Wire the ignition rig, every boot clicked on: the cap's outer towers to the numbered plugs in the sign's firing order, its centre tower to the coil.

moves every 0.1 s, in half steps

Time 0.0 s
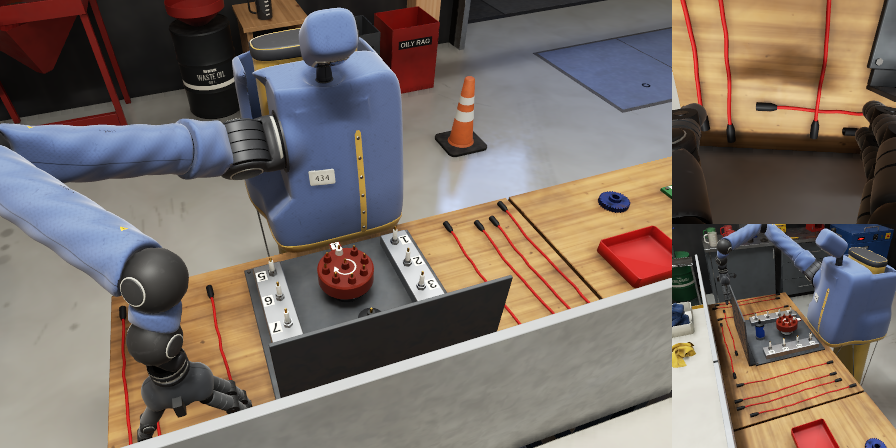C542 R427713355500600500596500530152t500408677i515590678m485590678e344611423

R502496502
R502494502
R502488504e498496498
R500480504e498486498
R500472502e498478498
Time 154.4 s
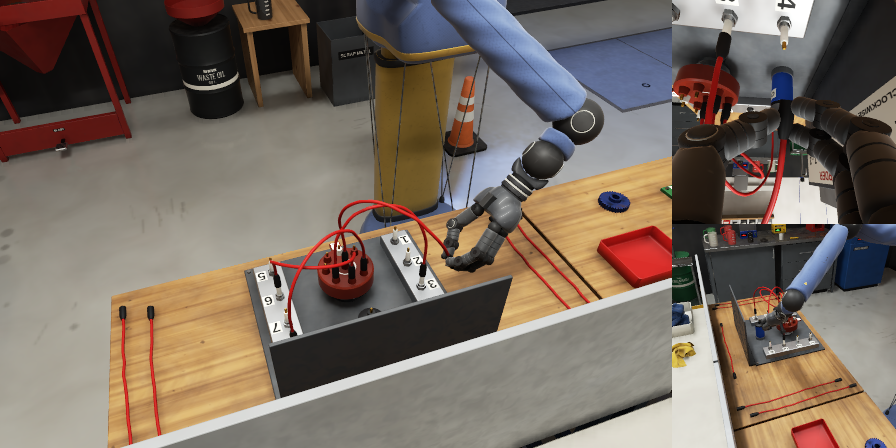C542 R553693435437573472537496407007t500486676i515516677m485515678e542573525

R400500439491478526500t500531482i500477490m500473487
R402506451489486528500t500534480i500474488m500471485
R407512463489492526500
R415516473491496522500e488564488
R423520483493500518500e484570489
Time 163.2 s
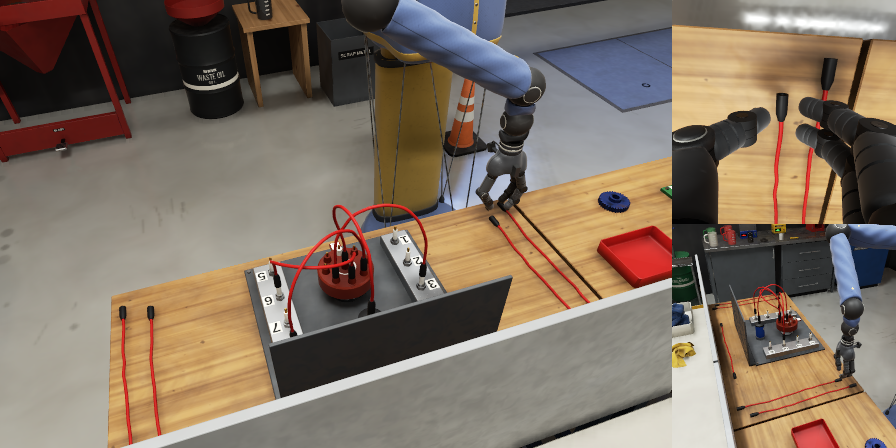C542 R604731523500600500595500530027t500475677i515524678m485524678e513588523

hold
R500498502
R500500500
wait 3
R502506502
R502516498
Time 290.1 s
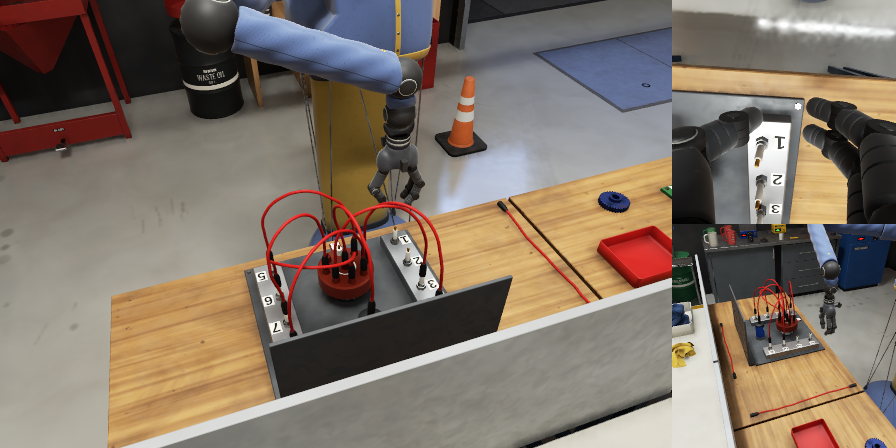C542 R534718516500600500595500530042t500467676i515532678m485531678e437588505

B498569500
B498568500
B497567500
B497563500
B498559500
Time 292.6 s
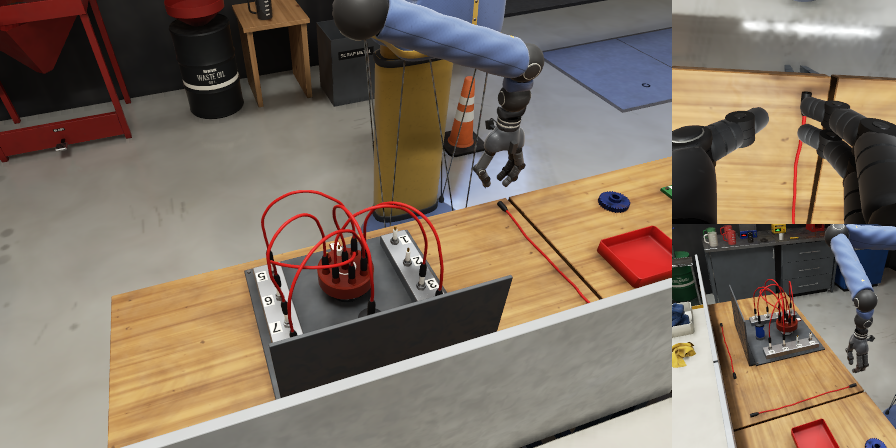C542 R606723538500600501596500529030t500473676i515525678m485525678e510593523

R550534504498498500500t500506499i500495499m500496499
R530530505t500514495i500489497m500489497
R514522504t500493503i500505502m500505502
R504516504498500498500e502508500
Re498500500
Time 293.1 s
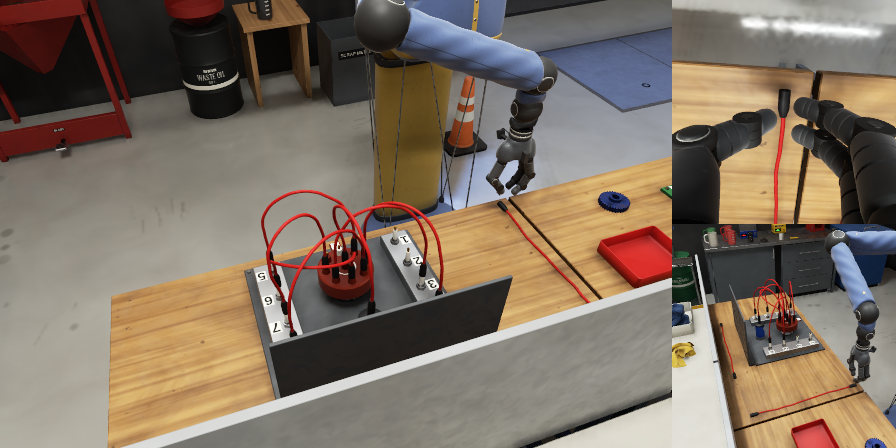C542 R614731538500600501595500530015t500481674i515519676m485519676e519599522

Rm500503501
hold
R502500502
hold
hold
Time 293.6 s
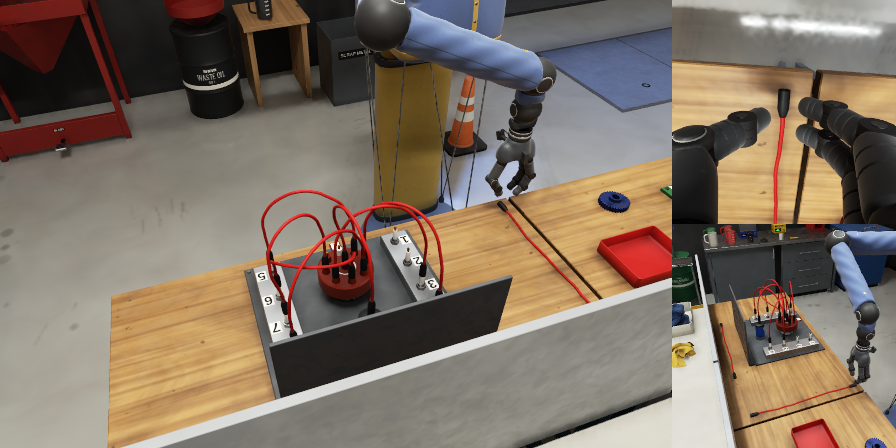C542 R614731538500600500595500530026t500475676i515524678m485524678e519598522

R500506502
R502518500
R502534500
R502544498
R502544500
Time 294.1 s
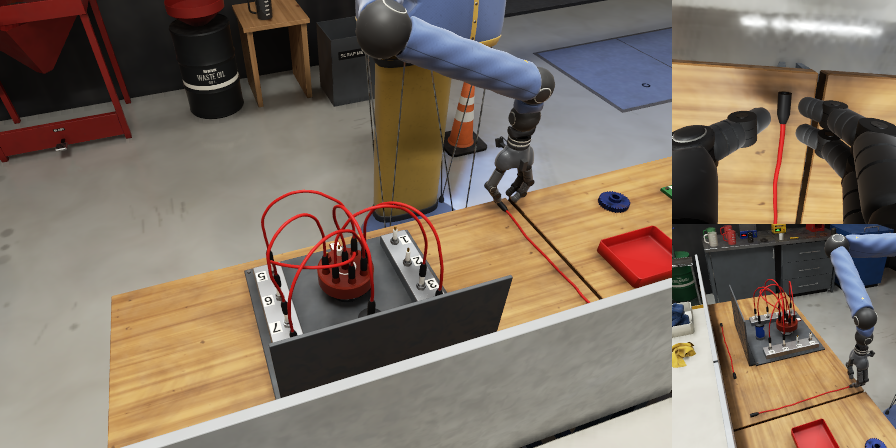C542 R614738537500600500595500530026t500475676i515524678m485524678e520604522

R502536500
R502524502
R502512504
R502504504
hold
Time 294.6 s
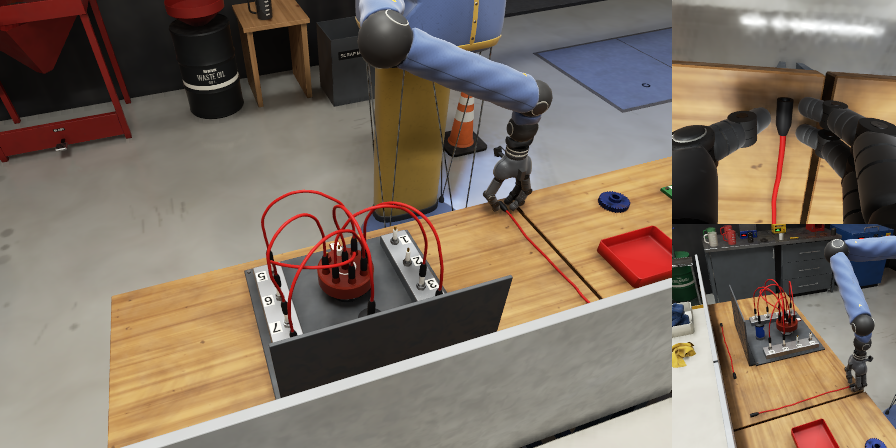C542 R614745537500600500595500530026t500475676i515524678m485524678e521608522

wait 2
Rt500504500i500497500m500497500
Rt500505500i500496500m500496500
Ri500496500m500496500
Rt500505500i500496500m500496500
Rt500505500i500496500m500496500
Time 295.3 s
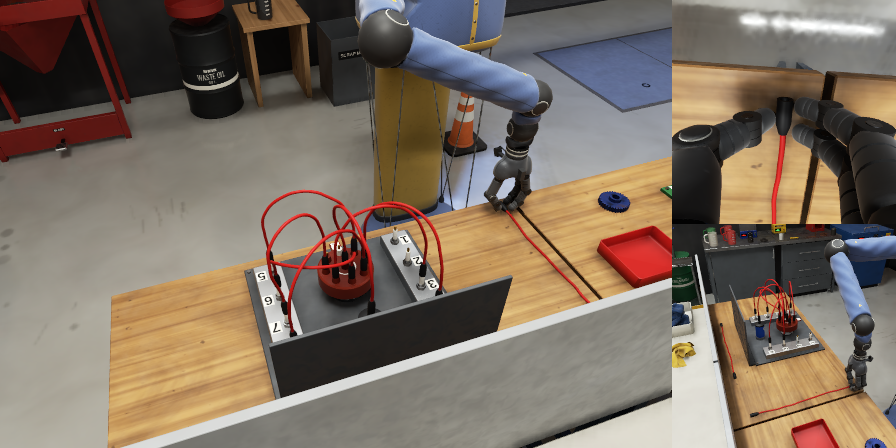C542 R614745537500600500595500530016t500481677i515519678m485519678e521608522

Rt500505500i500496500m500496500
Rt500502500i500496500m500496500
Rt500499500i500501500m500496500
Rt500501500i500499500m500501500
Rt500508497i500495498m500496498
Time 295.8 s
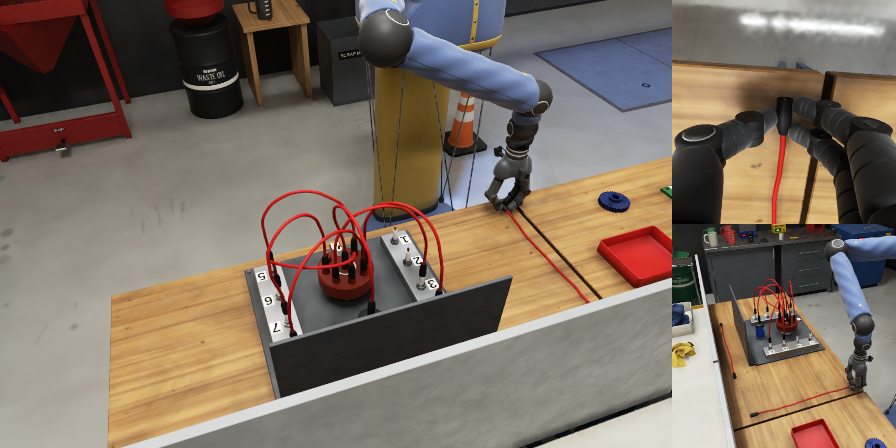C542 R615745537500600500595500530012t500482677i515518678m485516678e521608522

Rt500515494i500489496m500492496
Rt500518492i500486495m500487495
hold
hold
R500498504
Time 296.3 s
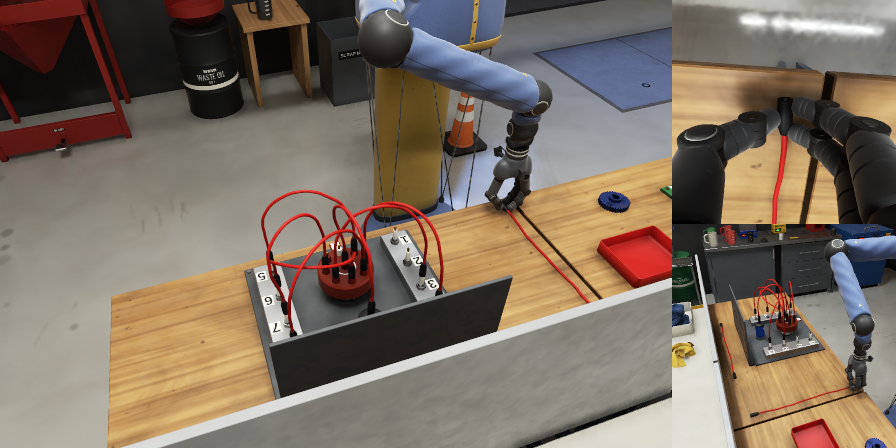C542 R615745537500600500595500530008t500485676i515516678m485515677e521608522

R498498510
R495498522
R487498542e492502500
R482498563e492502500
R480498571e490508500
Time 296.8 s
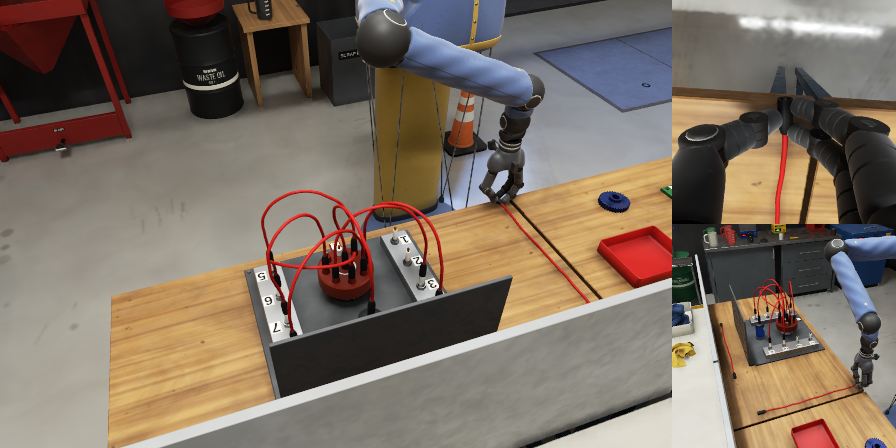C542 R612744545500600500595500530006t500487675i515515678m485515677e520608522

R480500569t500513495i500487495m500488495e492510500
R484500551
R491500530
R498498514
hold
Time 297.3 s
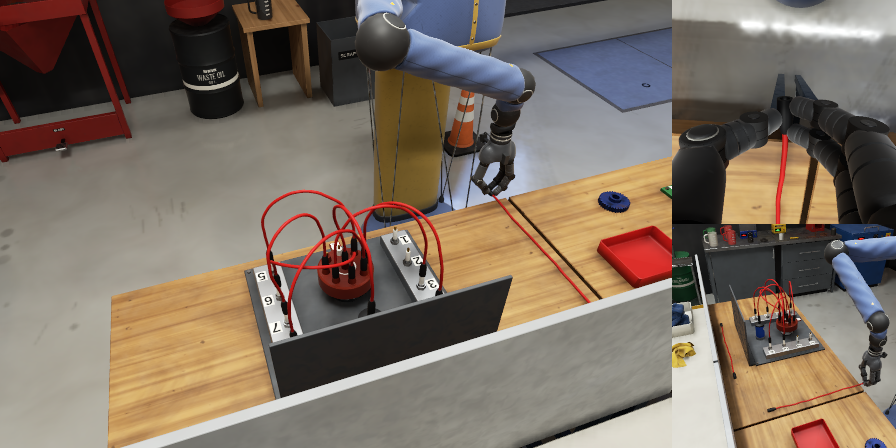C542 R608745556500600500595500530006t500486676i515515678m485514677e519610522

hold
R500498502
Rt500511495i500490496m500491496
Rt500504499i500497499m500497499
R502500502502500502500t500499500i500501500m500501500
R502506500514500506500t500498500i500502500m500502500
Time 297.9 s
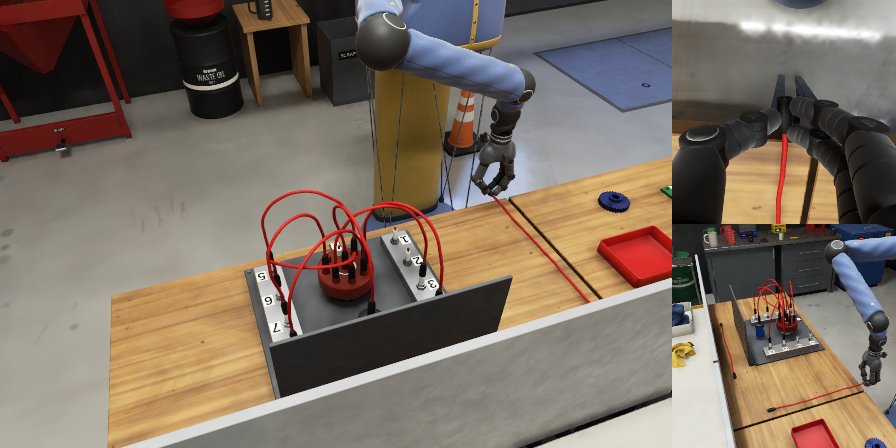C542 R608745556500600500595500530007t500486676i515515678m485515677e520610522

R504510498526500509500t500497500i500503500m500504500
R506510496528500509500t500495500i500505500m500505500
R506510498524500507500t500491500i500508500m500509500
Rt500492500m500507500
R502500502504500500500t500494501m500505501
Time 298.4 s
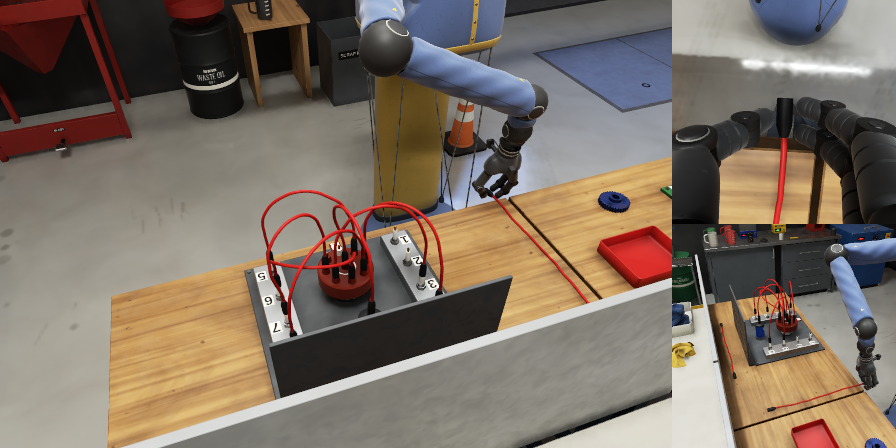C542 R609748556493598521595500530023t500477676i515523678m485523677e521614522

hold
Rt500498500i500501500
Rt500504500i500496500m500497500
R502498504500498502500t500505500m500495500
R502496506502496504500i500496500m500495500
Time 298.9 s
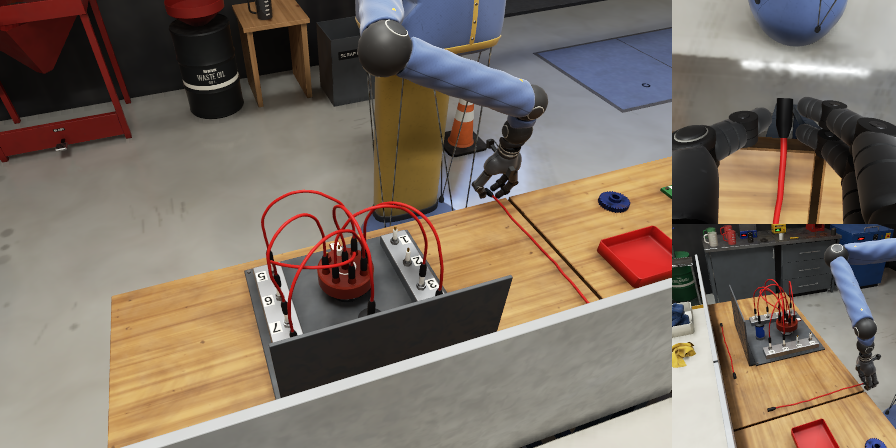C542 R609748556493597522595500531023t500477677i515522678m485523678e521614522

Rt500505500i500496500m500495500
Rt500505500i500496500m500495500
Rt500505500i500496500m500495500
Rt500505500i500496500m500495500
Rt500501500i500499500m500499500
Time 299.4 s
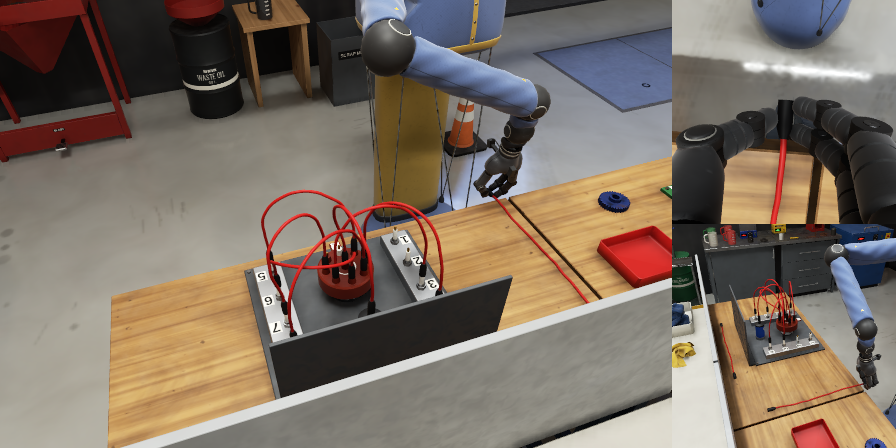C542 R609748556492597522595501532012t500483677i515518678m485517678e523614522

Rt500514494i500490496m500490496
Rt500526486i500480491m500479490
Rt500535478i500473486m500471485
R500494502t500533480i500475488
R498486504m500470485
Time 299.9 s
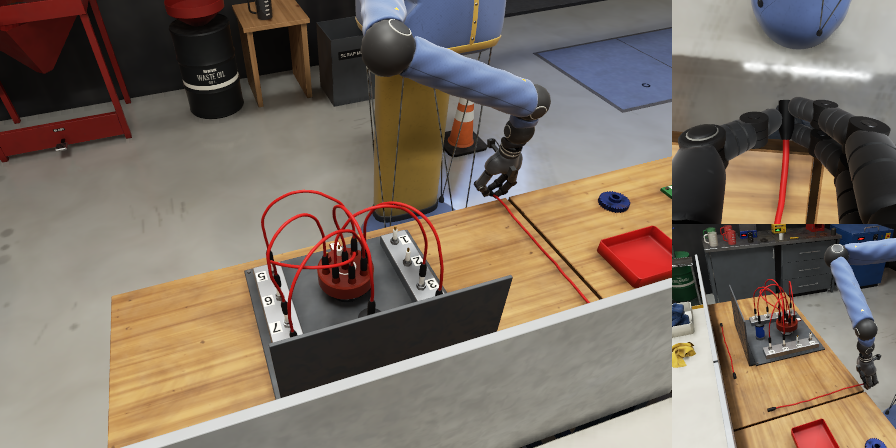C542 R609748556492597522595501532005t500487675i515514676m485516678e522613522

R486474508500502500500e484478499
R472462511502504500500e464476501
R452448514504506500500e436474504
R431438516506508502500e418462507
R409436521508510504500
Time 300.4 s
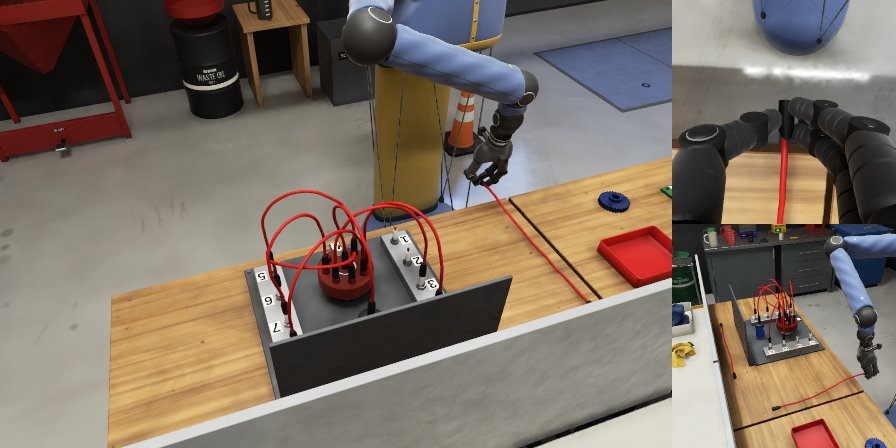C542 R598737559493597525596500528005t500487675i515514676m485516678e510606523

R397430521510512502500
R391428522512514502500
R389430520510512504500e371458538
R392432516508510504500e377454544
R396434505
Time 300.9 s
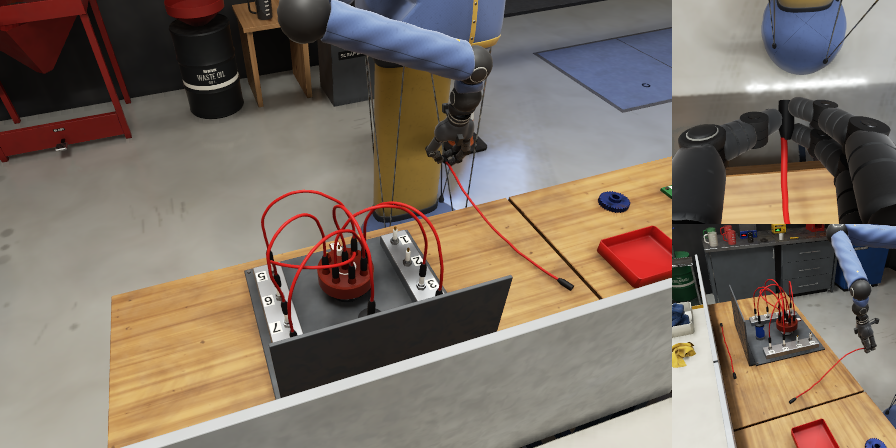C542 R569718564495594533599499517005t500487675i515513676m485516678e475595532

R395440485496498500500m500469484
R399448465488490498500
R402454447478482497500e400464565
R404456433472476495500e400468573
R403458425468474493500e389482588
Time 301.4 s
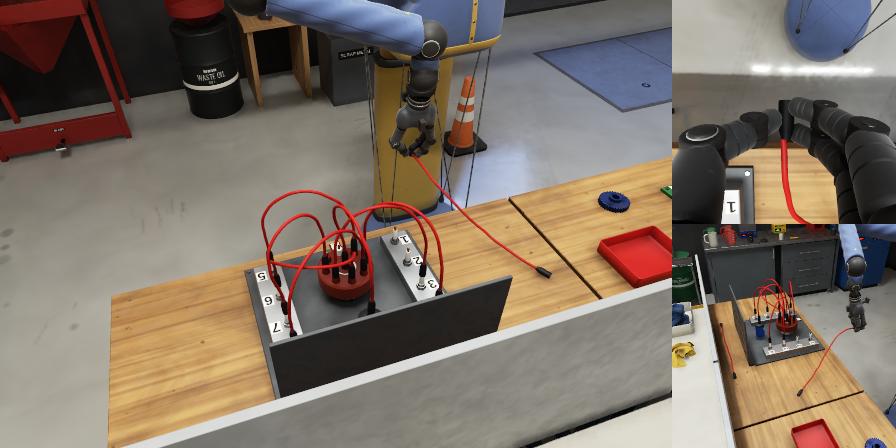C542 R541705552497598519596498528005t500487675i515513676m485516678e444585550

R405460423468474491500e383498600
R409462425470474489500e388512608
R414464429470474489500e394522614
R418466431470476489500
R418468431472478487500
